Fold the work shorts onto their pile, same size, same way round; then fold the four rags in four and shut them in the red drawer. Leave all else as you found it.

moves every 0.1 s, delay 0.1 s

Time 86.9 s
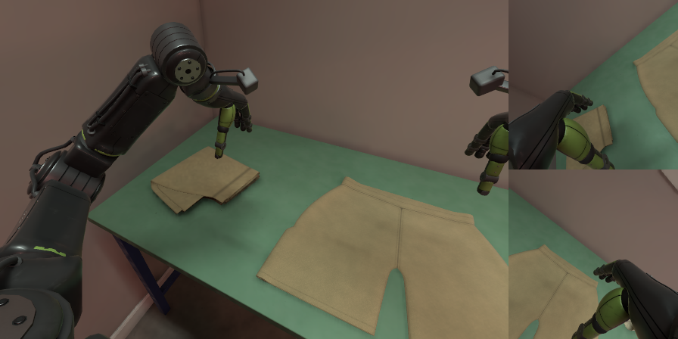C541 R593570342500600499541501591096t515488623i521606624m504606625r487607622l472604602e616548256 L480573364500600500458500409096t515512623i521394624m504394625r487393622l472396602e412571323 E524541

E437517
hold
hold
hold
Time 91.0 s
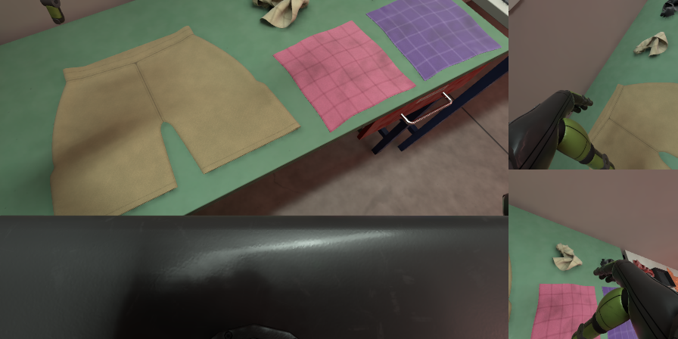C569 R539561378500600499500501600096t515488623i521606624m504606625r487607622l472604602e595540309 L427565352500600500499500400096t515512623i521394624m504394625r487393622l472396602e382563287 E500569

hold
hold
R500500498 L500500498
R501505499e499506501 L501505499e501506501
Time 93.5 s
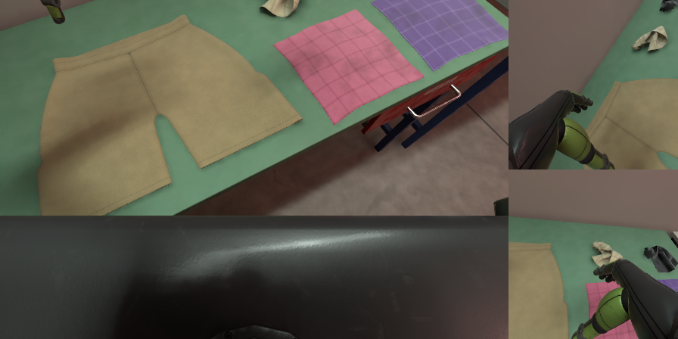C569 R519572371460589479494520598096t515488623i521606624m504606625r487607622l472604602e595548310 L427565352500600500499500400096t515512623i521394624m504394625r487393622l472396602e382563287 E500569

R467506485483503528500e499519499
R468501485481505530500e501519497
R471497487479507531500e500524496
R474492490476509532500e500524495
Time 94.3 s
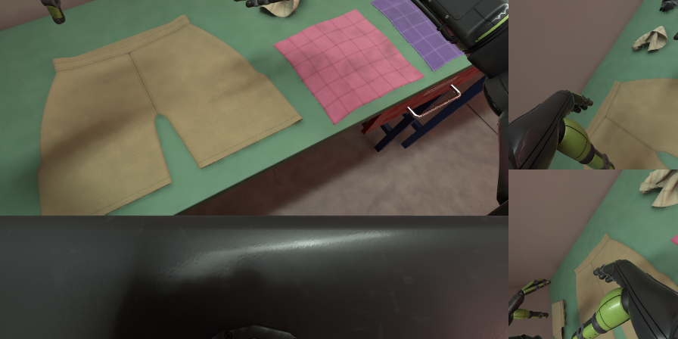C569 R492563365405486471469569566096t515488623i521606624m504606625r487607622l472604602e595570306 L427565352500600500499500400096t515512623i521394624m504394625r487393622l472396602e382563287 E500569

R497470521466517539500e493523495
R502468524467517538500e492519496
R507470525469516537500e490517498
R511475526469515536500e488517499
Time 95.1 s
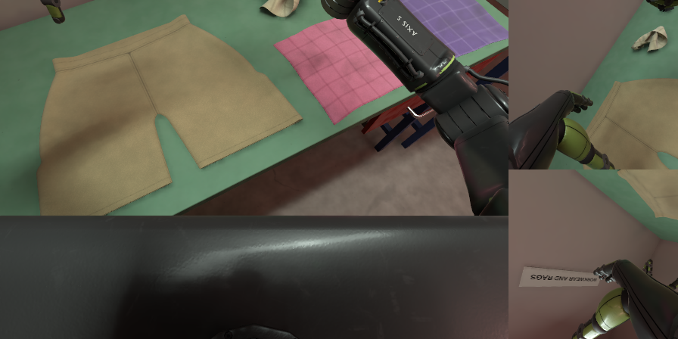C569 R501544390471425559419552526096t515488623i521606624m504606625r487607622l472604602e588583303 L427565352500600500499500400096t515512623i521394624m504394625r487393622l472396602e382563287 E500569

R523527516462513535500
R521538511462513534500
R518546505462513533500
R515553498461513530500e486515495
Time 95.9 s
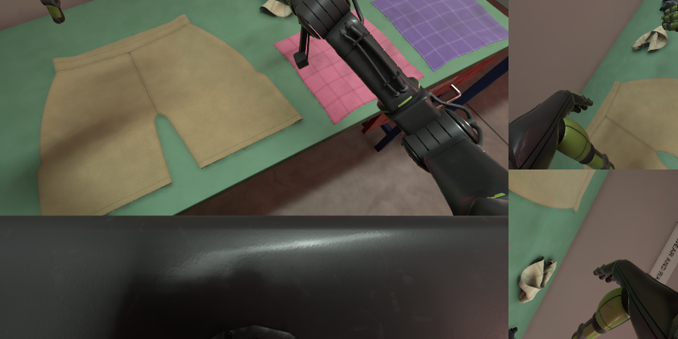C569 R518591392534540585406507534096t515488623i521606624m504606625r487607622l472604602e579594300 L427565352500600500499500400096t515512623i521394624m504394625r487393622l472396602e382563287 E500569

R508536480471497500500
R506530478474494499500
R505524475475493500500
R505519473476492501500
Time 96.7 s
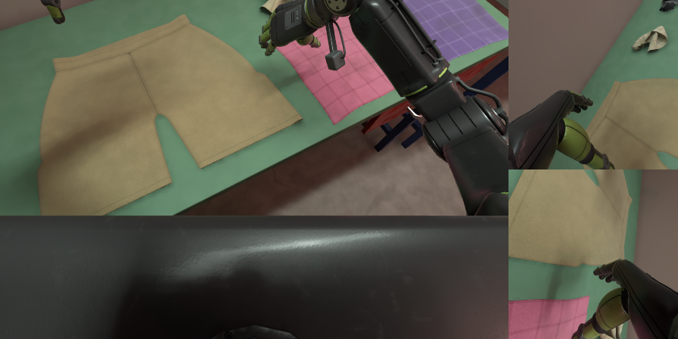C569 R522612370522587545403523504096t515488623i521606624m504606625r487607622l472604602e585588302 L427565352500600500499500400096t515512623i521394624m504394625r487393622l472396602e382563287 E500569

R503499473483490503500e505493502
R503496474485490503500e505492502
R503495475486490504500e504494501
R503493477487491504500e503495501
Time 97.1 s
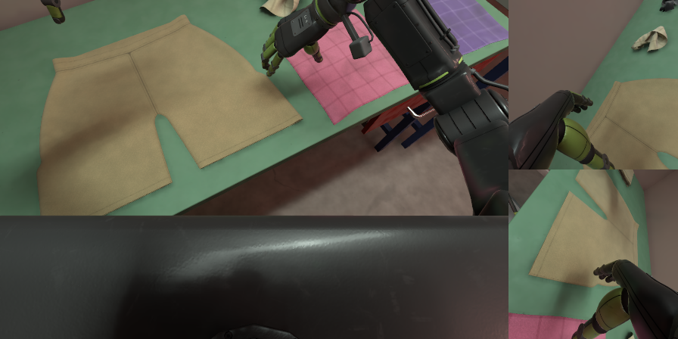C569 R523612357513596524403517483096t515488623i521606624m504606625r487607622l472604602e588585303 L427565352500600500499500400096t515512623i521394624m504394625r487393622l472396602e382563287 E500569

R503491480489492504500e503495502
R503492482490492504500e503495502
R504492484491492503500
R503492486493493503500
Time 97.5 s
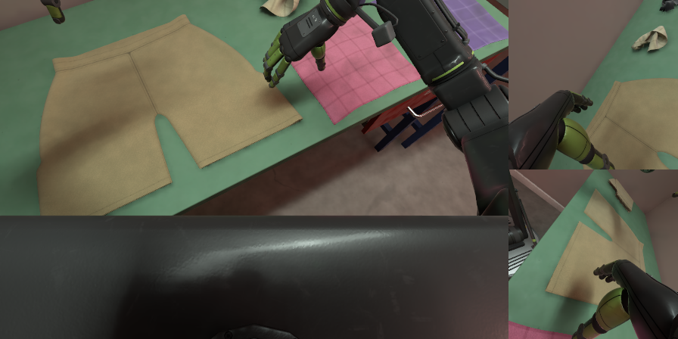C569 R524609349505599509405508469096t515488623i521606624m504606625r487607622l472604602e590583303 L427565352500600500499500400096t515512623i521394624m504394625r487393622l472396602e382563287 E500569

R502493488495495503500
R503494491496496502500
R503495493496497502500e502496501
R502496495
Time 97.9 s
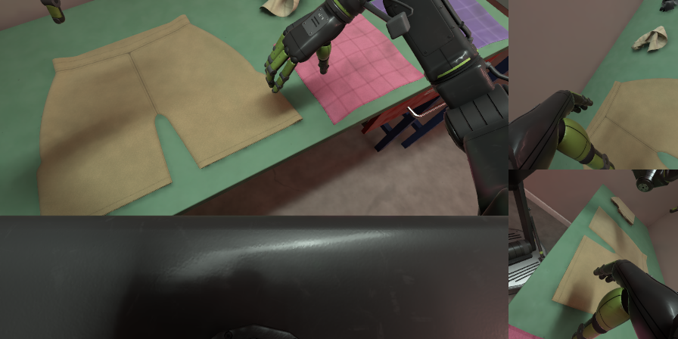C569 R524606344501600502408502461096t515488623i521606624m504606625r487607622l472604602e590582303 L427565352500600500499500400096t515512623i521394624m504394625r487393622l472396602e382563287 E500569

R501498497499499501500
hold
R500499499500500500500
hold
hold
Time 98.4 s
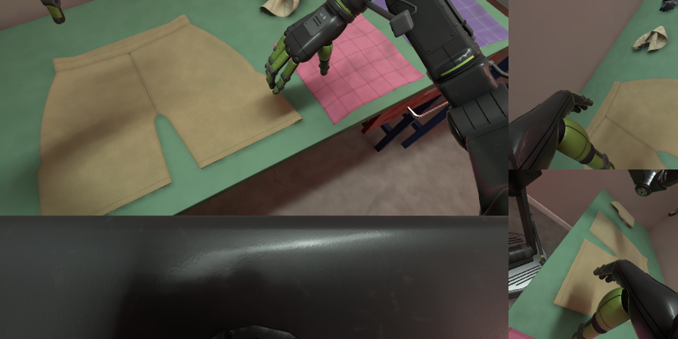C569 R524606343500600500408500460096t515488623i521606624m504606625r487607622l472604602e591581303 L427565352500600500499500400096t515512623i521394624m504394625r487393622l472396602e382563287 E500569

hold
hold
R502498499
R502498498
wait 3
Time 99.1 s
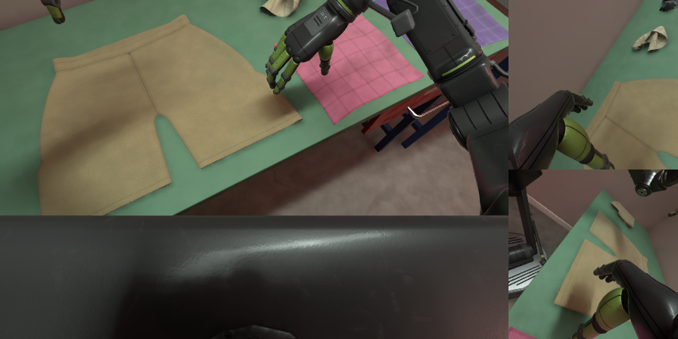C569 R525605343500600500408500460096t515488623i521606624m504606625r487607622l472604602e591581303 L427565352500600500499500400096t515512623i521394624m504394625r487393622l472396602e382563287 E500569

E502494
E508474
E517449
E523432
E522436
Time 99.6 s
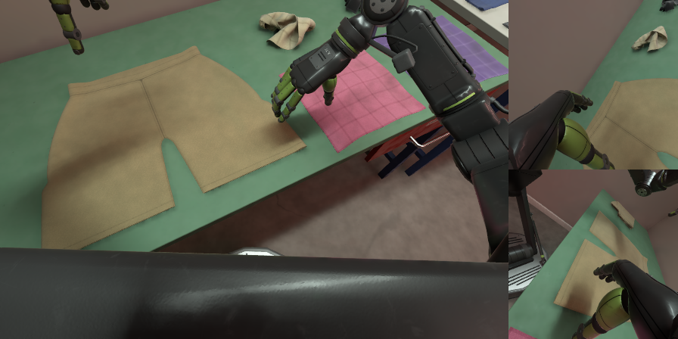C559 R531608338500600500406500465096t515488623i521606624m504606625r487607622l472604602e595584294 L434567353500600500494500400096t515512623i521394624m504394625r487393622l472396602e385565290 E503559

E515458
hold
hold
hold
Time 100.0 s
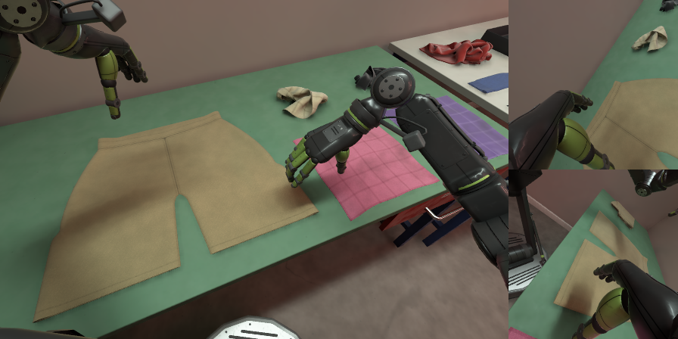C551 R536610334500600500405500470096t515488623i521606624m504606625r487607622l472604602e598586287 L440570354500600500489500401096t515512623i521394624m504394625r487393622l472396602e388568294 E506551

hold
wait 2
R500500499t500508501i500493501m500492500r500492500l500494503 L503503505501502501500t500492501i500507501m500508500r500508500l500506503
R500502499t500512501i500488501m500488500r500488500l500491505 L506509512501505502500t500489501i500512501m500512500r500512500l500509505
R500504499t500512501i500486501m500488500r500488500 L508515520501508504500t500488501i500514501m500512500r500512500
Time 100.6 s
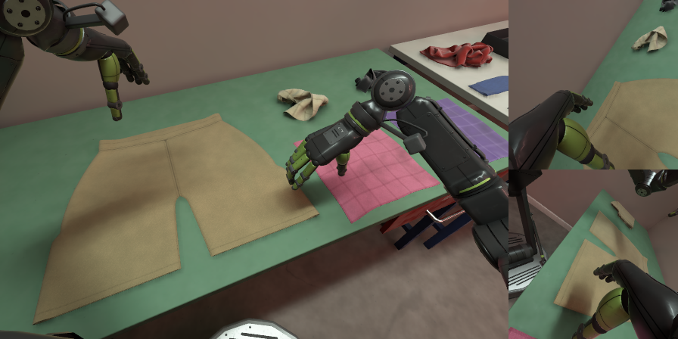C551 R536610334500600500404500470096t515489624i521604625m504605625r488605622l472603603e598586287 L440570355500600501487501401096t515511624i521396625m504395625r487395622l472397603e389568294 E506551

R500505498t500512500i500488500m500488500r500488500l501494503 L510519526502510505500t500488500i500511500m500512500r500512500l501506503
R500506498t500512500i500489500m500488500r500488500l501491503 L512522528502511505500t500488500i500511500m500512500r500512500l501508503
R500506498t500513500i500489500m500488500r500488500l501490502 L512522527502511504500t500488500i500511500m500512500r500512500l501510502
R500506498t500512500i500489500m500488500r500488500l500489501 L512522526503511504500t500487500i500511500m500512500r500512500l500511501
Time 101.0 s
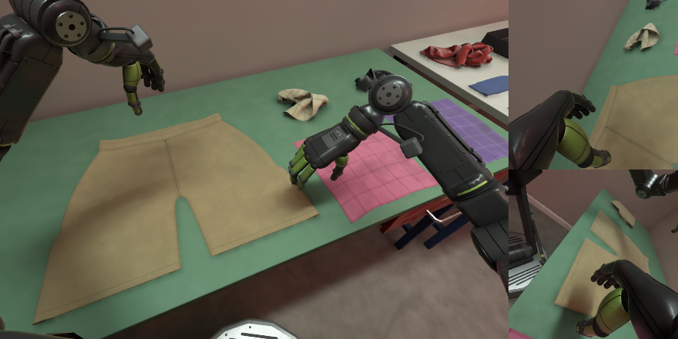C551 R536613334500600500404500470067t515506624i521587626m504588625r488589622l472593608e597587286 L444579366493600503473501404068t515495624i521413626m504412625r488411622l472407608e393571298 E506551

R500506498t500502500i500499500m500499500r500494500l500493500 L512522526503511505500t500498500i500501500m500501500r500506500l500508500
R500506498t500511499i500495499m500497499r500495500l500493500 L512522526503510505500t500489499i500505499m500503499r500505500l500507500
R500507498t500502500i500496500m500495500r500496500l500495500 L512522526503510504500t500498500i500504500m500505500r500504500l500505500
R500507498t500503500m500495500r500497500l500496500 L512523525503511504500t500497500m500505500l500504500
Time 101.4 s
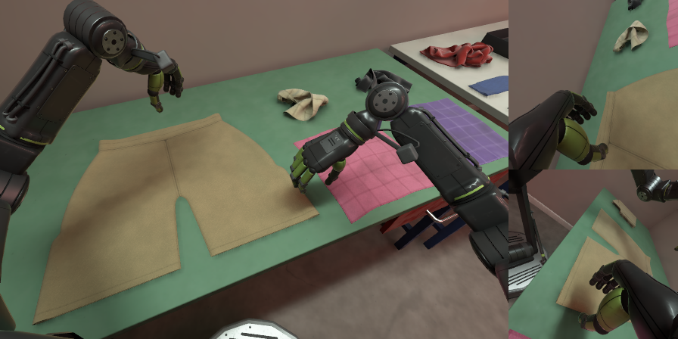C551 R535616334500600500405500470050t515515624i521579625m504581625r488578622l473581609e597589286 L449589378487599507458501409051t515485624i521420625m504419625r488422622l473419609e399575302 E506551

R500507498t500500501m500496500 L512523525503511505500t500499500m500504500
R500507498t501510498i500495499 L513523525503511505500t501490498i500505499
R499507498t500500499i500499500m500499500 L513523524502511504500t500501500i500501500m499500500
R499507498t500499500i500501500 L513524524502510504500t500501500m500501500
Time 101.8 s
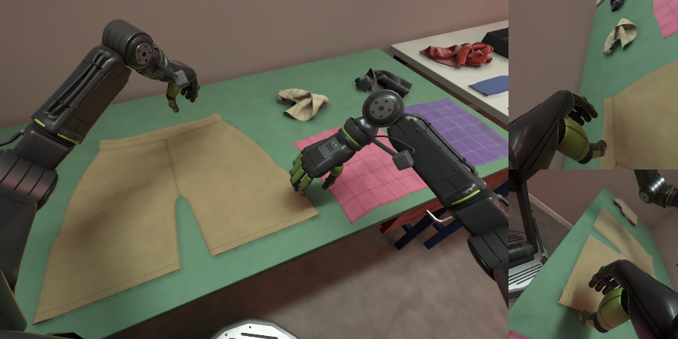C551 R535620333500600500405500470039t515520624i521574625m504575625r488575622l473577609e597590284 L454599390482598513443501418039t515479624i521426625m504425625r488425622l473423609e407577306 E506551

R499508498 L513524524503508504500
R500508498i500501500 L513524523504507503500
R500508498 L513524522504506503500
R500508498 L513525522504506503500
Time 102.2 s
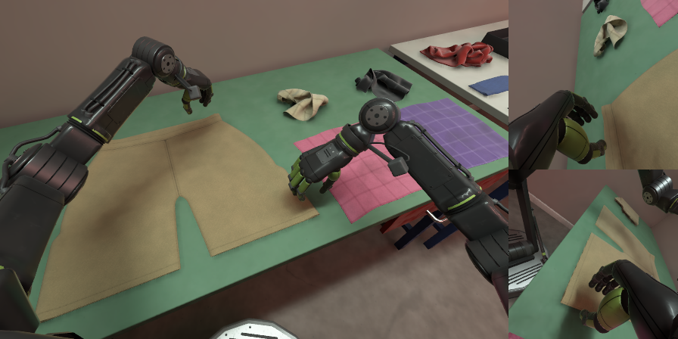C551 R535624333500600500405500470040t515519624i521574625m504575625r488575622l473577609e597592283 L460612402478596519432500426039t515480624i521426626m504426625r488425622l473423609e420579311 E506551

R499509498 L513525522504506502500
R499509498 L514526522503505502500
R499509498 L514525520503505502500
R499507498 L511519516503505502500
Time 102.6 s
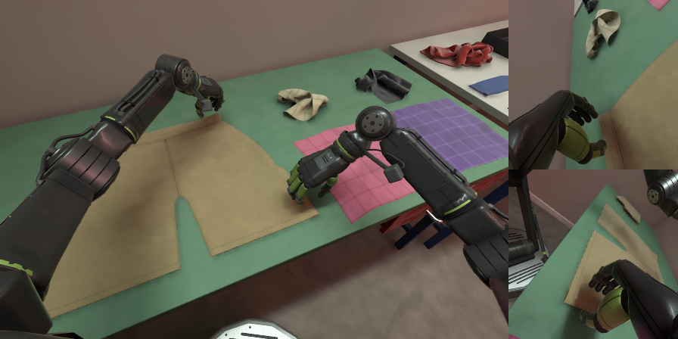C551 R534628332500600500405500470040t515519624i521574625m504575625r488575622l473577609e597594282 L465623411477594524427500432039t515480624i521426626m504426625r488425622l473423609e430578315 E506551

R499505498 L508514511502503502500
L504506504502501501500
hold
L499499498
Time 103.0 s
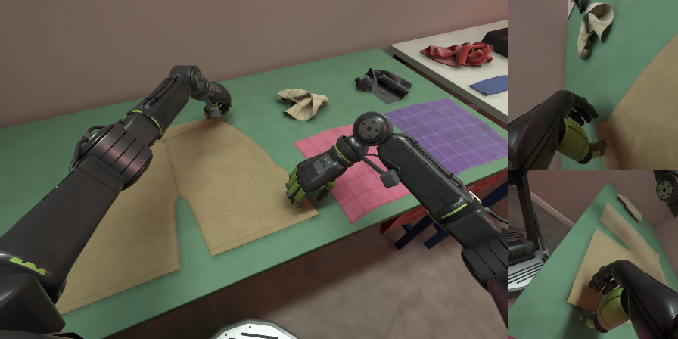C551 R534630332500600500405500470040t515519624i521574625m504575625r488575622l473577609e596595281 L468629417475593529424500435039t515480624i521426626m504426625r488425622l473423609e441575317 E506551

R500499499
hold
hold
hold
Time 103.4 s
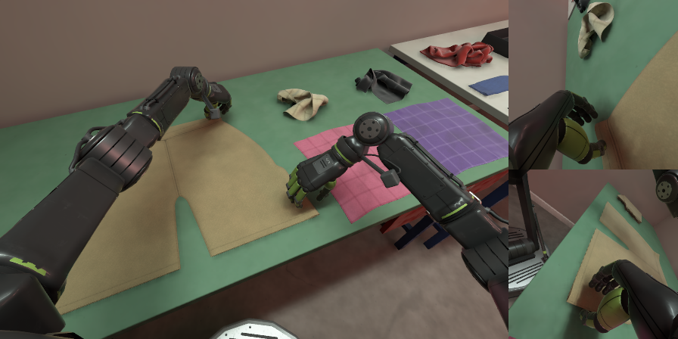C551 R534630332500600500405500470040t515519624i521574625m504575625r488575622l473577609e596595281 L468630418475593529424500435039t515480624i521426626m504426625r488425622l473423609e442575317 E506551

R499500499 L500499497
R499501499 L499501497
R500503499 L499503498
R500504499 L500504498
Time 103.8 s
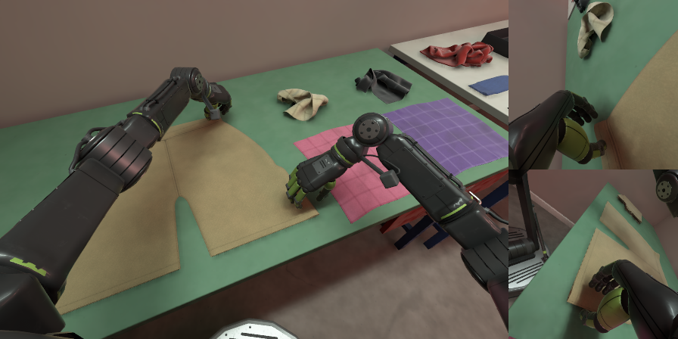C551 R534631332500600500405500470040t515519624i521574625m504575625r488575622l473577609e596595281 L468630417475593529424500435039t515480624i521426626m504426625r488425622l473423609e442575317 E506551

R500504499 L501504498
R500504499 L499505497
R500503499 L499504497
R499502499 L499503497
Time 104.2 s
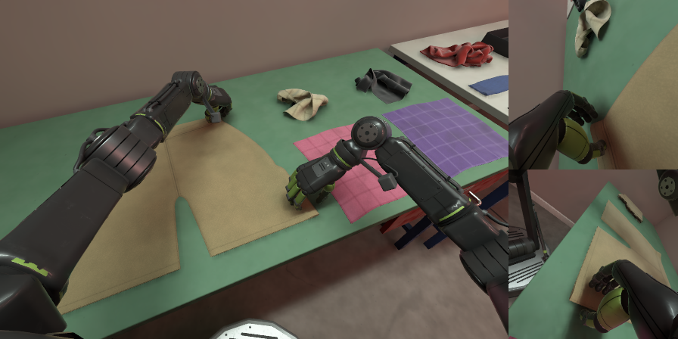C551 R534633332500600500405500470040t515519624i521574625m504575625r488575622l473577609e596596281 L468633417475593529424500435039t515480624i521426626m504426625r488425622l473423609e444575317 E506551

hold
R500499499
hold
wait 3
R500501499 L500501498
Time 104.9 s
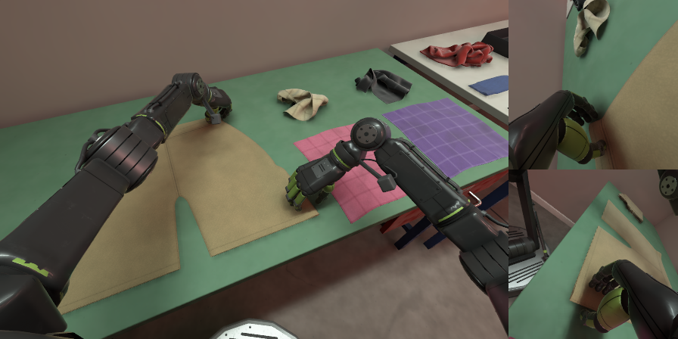C551 R534634332500600500405500470040t515519624i521574625m504575625r488575622l473577609e596596281 L468634417475593529424500435039t515480624i521426626m504426625r488425622l473423609e444575317 E506551

R500504499 L500503497
L500501497
hold
Li501499500
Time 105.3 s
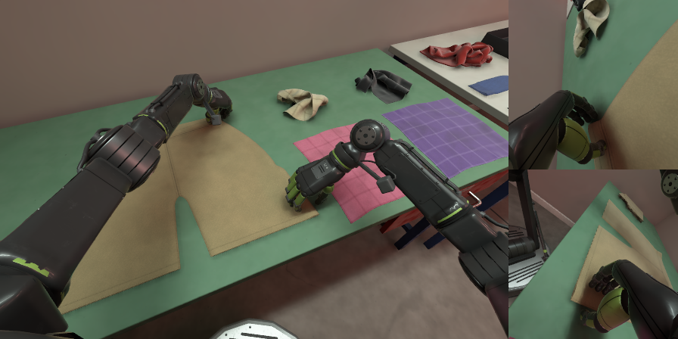C551 R534635332499600500405499470040t515519624i521574625m504575625r488575622l473577609e595596281 L468634418476593529424500435039t515480624i521427625m504426625r488425622l473423609e445575318 E506551

hold
L499501497i501498500
R500501499 L499502497
R500502499 L499503497
R500502499m500499500
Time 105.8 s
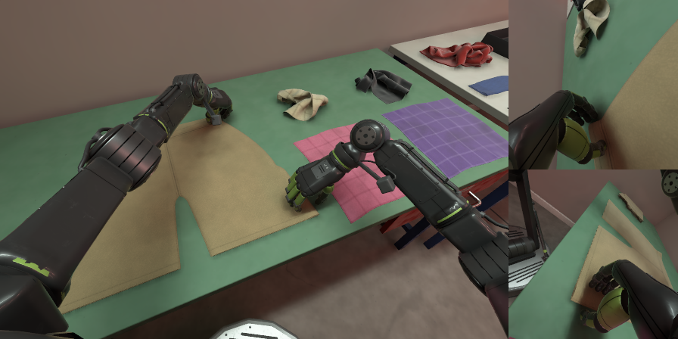C551 R534635332499600500405499470040t515519624i521574625m504575625r488575622l473577609e596597281 L468634418476592529424501435039t515480624i521427625m504426625r488425622l473423609e446574318 E506551

hold
hold
R499501499500500499500t500505500i500496500m500495500r500495500l500495500 L498503496t500496500i500503500m500504500r500505500l500505500
R498501499 L498502495
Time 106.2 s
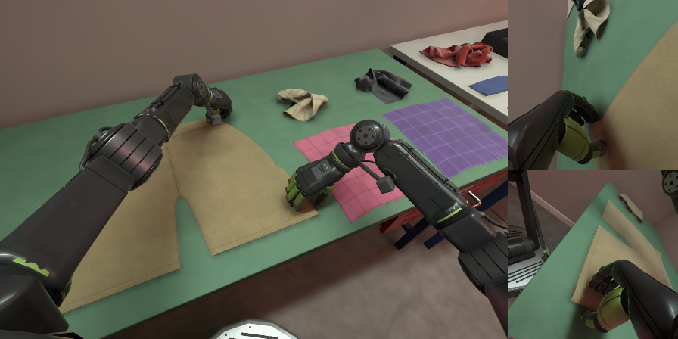C551 R534635332499600500405499470038t515520624i521573625m504573625r488574622l473576609e595597281 L468634418476592530424501435039t515480624i521427625m504427625r488426622l473424609e446575318 E506551

R498501498t500505500i500496500r500495500l500495500 L497502495i500504500m500504500r500505500l500505500
R499501498t500504500i500496500m500495500r500495500l500495500 L496502496t500497500m500504500r500505500l500505500
R499501498t500504500i500496500m500495500r500495500l500495500 L496502496t500497500i500504500m500504500r500505500l500505500
R499501498t500504500i500496500m500495500r500495500l500495500 Lt500497500i500504500m500504500r500505500l500505500
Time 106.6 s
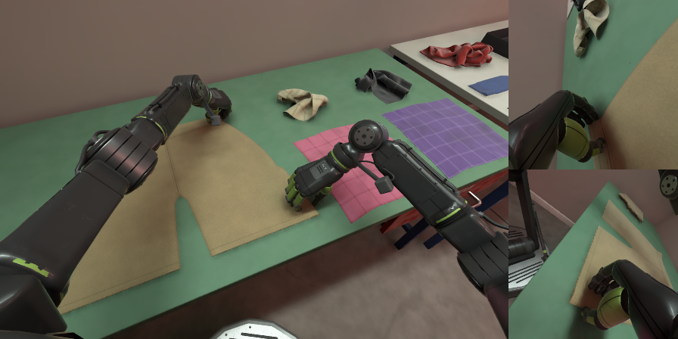C551 R533635332499600500405499470028t515526625i521569625m504568625r488567622l473569609e595597281 L468634418476593529424501435030t515476624i521429625m504432625r488433622l472431609e444576317 E506551

R498501499t500505500i500496500m500495500r500495500l500495500 L497502495t500497500m500504500r500505500l500505500
R498501499t500505500i500496500m500495500r500495500l500495500 L496502495t500496500i501504500m500504500r500505500l500505500
R499501498t500505500i500496500m500495500r500495500l500495500 Li501504500m500504500r500505500l500505500
R499501498t500505500i500496500m500494500r500495500l500495500 L496502496t500496500i500505500m500505500r500505500l500505500
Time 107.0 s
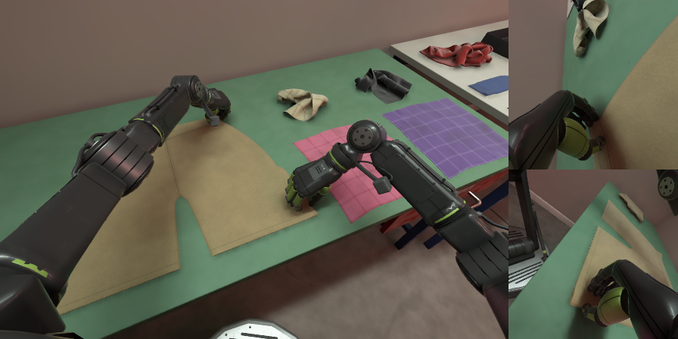C551 R532635332499600500405500470019t515531625i521565625m504564626r488562622l472564609e595597281 L467634417476593529424501435024t515473624i521431625m504436625r488438622l472436609e442577317 E506551

R499501499t500505500i500496500m500494500r500495500l500495500 Lt500496500i500505500m500505500r500505500l500505500
R498501499t500505500i500495500m500494500r500495500l500495500 L496502496t500496500i500505500m500505500r500505500l500505500
Rt500506499i500495500m500494499r500494500l500495500 Lt500496500i500506500m500505500r500505500l500505500
Rt500507499i500495500m500493499r500494500l500495500 Lt500496500i500506500m500505500r500505500l500505500
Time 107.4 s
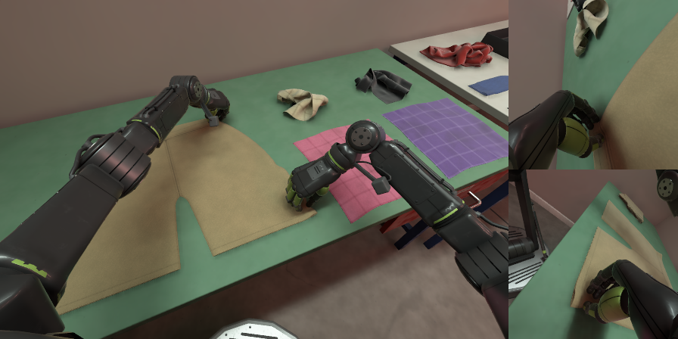C551 R531635331500600500405500470009t515535625i521560626m504558626r488555622l472557609e595597281 L467634417476593529424501435015t515469624i521435626m504443625r488445622l472443609e441578316 E506551

Rt500506500i500494500m500494500r500494500l500495500 Lt500495500i500507499m500505500r500506500l500505500
Rt500505500i500493500m500495500r500494500l500495500 Lt500495500i500508499m500505500r500506500l500505500
Rt500505500m500495500l500495500 Lt500495500i500507499m500505500l501505500
Rt501507499i500498498m500494499 Lt500495500i500506500m500505500
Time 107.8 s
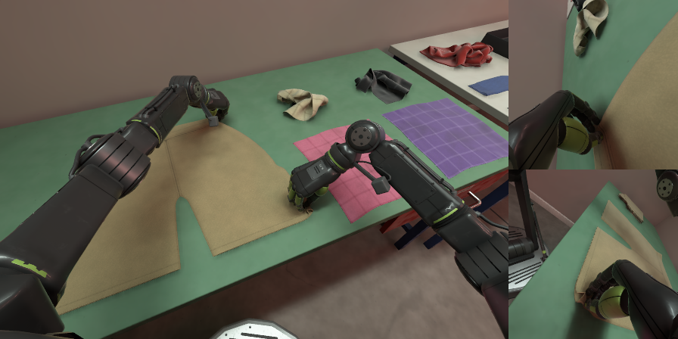C551 R531635331499600500405500470000t514540625i521557627m504551626r488548622l472551609e595597281 L467634417476593529424501435004t515464625i521442626m504448626r487452622l472449609e441578316 E506551

Rt501507499i500499498 Lt500495500i500506500m500505500
Rt501508498i500492498m500498499 Lt500494500i500506500
Rt502517493i499486497m501497498 Lt500494500i500508499
Rt504527487i499480493m501494496 Lt500493500i501509498
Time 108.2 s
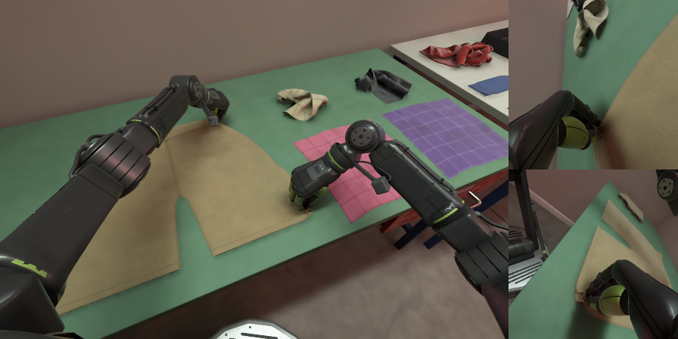C551 R531635331500600500405500470000t515545624i521554626m504549625r488547622l472549609e594597281 L467634417476593529424501435000t515460625i521445627m504452626r488453622l473451609e441578316 E506551

Rt504528485i499481491m501492495 Lt500493499i500507498
Ri498482492 Lt501484494i499511496m500504497
Rt504524487 Lt503471489i498518493m501507496
Lt504464483i497522490m501509495
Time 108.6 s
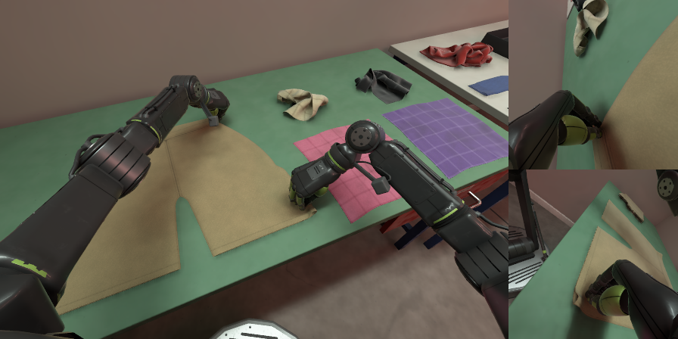C551 R532635331500600500405500470000t514549622i520553626m504548625r488547622l472549609e594597281 L467634416476593529424501435000t514459626i520447626m504453625r488453622l473451609e440578317 E506551

hold
Lt505466484
hold
hold
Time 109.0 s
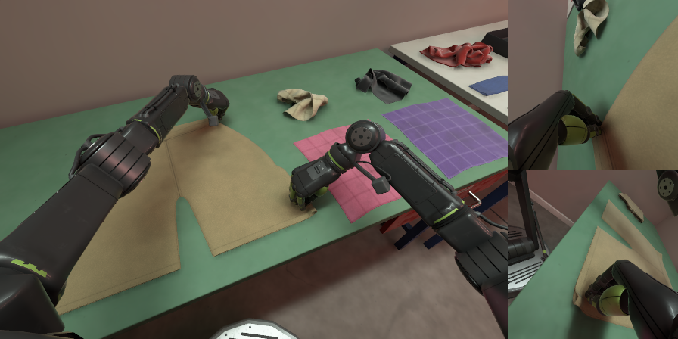C551 R532635331500600500405500470000t514549623i520553626m504548625r488547622l472549609e595597281 L467634417476592529424501435000t516455625i524447626m504458623r488453622l473451609e441578317 E506551

hold
hold
hold
hold
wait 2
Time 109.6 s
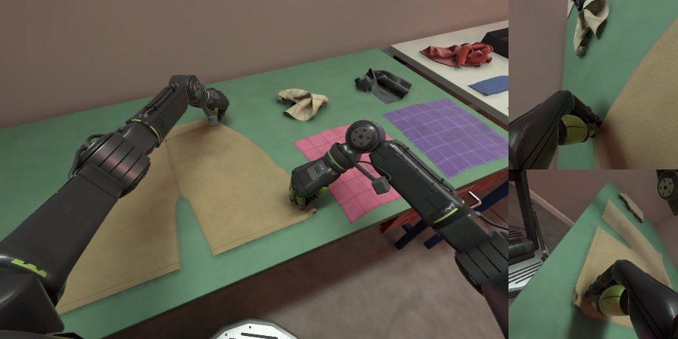C551 R532635332500600500405500470000t514549623i520553626m504548625r488547622l472549609e595597281 L467634416476593529424501435000t515446622i523452625m504456624r488453622l473451609e441578316 E506551

Lt504479488
L498502497i496516492
Lt504479489
hold
R500501498
R499499498 L497500497
R498496498 L496497497
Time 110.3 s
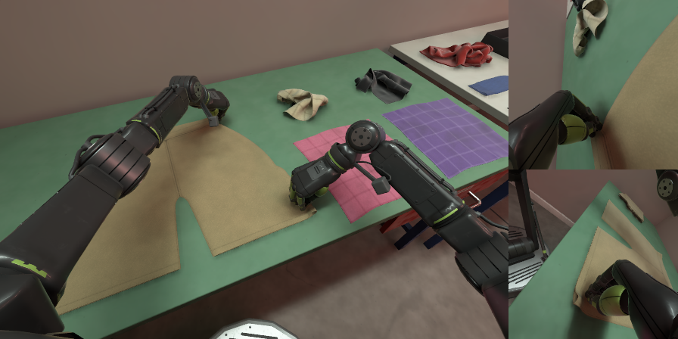C551 R532635331500600500405500470000t514549622i520553626m504548625r488547622l472549609e595597281 L467634416476593529424500435000t514445622i522452625m504455624r488453622l473451609e440579316 E506551

R496492497 L495493497
R495489497 L496489497
R496488497 L496488496
R496489498 L496489497
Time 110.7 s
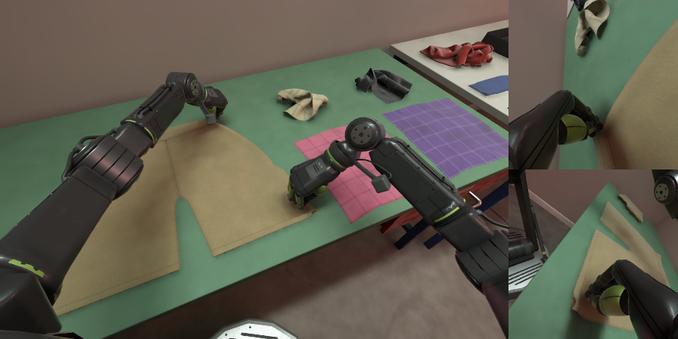C551 R530632330500600500405500470000t514549622i520553626m504548625r488547622l472549609e595596281 L465632415476593529424500435000t514445622i522451625m504455624r488453622l473451609e437579315 E506551

R496489498 L497489497
R496489498t502505498i500492497m500500499r500504500l501504500 L497489497
R497491498t501500499i501494498m500501500 L497491498
R498494498t501497500i501496499m500502501 L499493498
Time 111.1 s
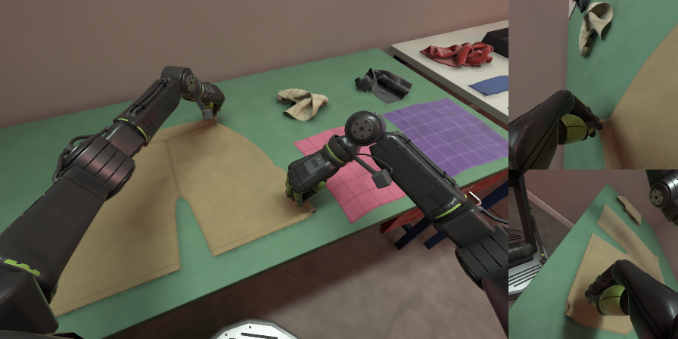C551 R528627330500600500405500470000t514548623i522553626m503549625r488550622l473552609e594595283 L464628415475593529424500435000t514445622i522451625m504455624r488453622l473451609e434579315 E506551

Rt500497500i500497499
Lt501511503i499498501m500494501r500496500l500497500
R500499499t500500499 Lt500512502i500498501l500496500
Lr500497500
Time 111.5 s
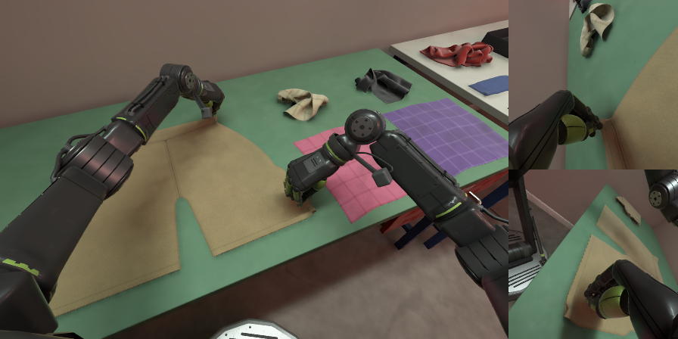C551 R528627330500600500405500470000t514546622i522553626m504549625r488551622l473553609e594595283 L464627415475593529424500435000t514446621i523449626m504454624r488450622l473449609e433579315 E506551

Rm499501500 Lt499511502i501500500
Lt498510502
Rt500499500 L500498497t498509501
L500497497t497508501i501499500m499496502
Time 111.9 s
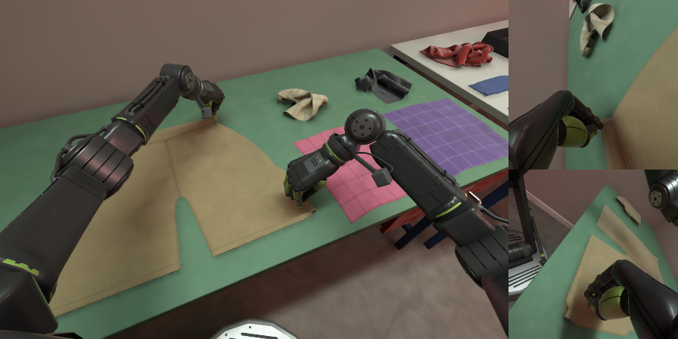C551 R528627330500600500405500470000t514545622i522553626m503549625r488551622l473553609e594595283 L464627415476593529424500435000t514448620i523451625m504454623r488449622l473447609e433579315 E506551

Rm500501501 Lt497506500
Ri500498500 Li502498501
Lt496506501i502497501m499495503
Rt500501500 Lt496504500i502496501m498495503
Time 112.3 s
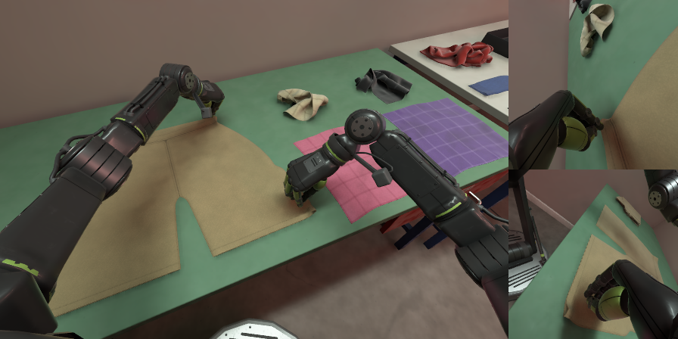C551 R528627330500600500405500470000t514544622i522552626m503550626r488551622l473553609e594595283 L464626414475593529424500435000t514449618i524453625m504455623r488449622l473447609e433579315 E506551

Rt500496501i500502501m500503501r500504500l499504501 L500499498500501500500t496509501i503492502m498491504r500496501l499496501
R499500499t500482502i502519503m499517502r499517502l497512502 Lt495525503i503479504m497478505r499482502l497486502
Rt500471502i501530501m498530501r500529501l498528501 L499500497499501500500t495540503i503464505m498464505r498474501l498475502
R499501500t500467500i501531499m500528500r500529499l501529499 L498500497499502500500t496540502i502464503m498467502r499469500l500476500
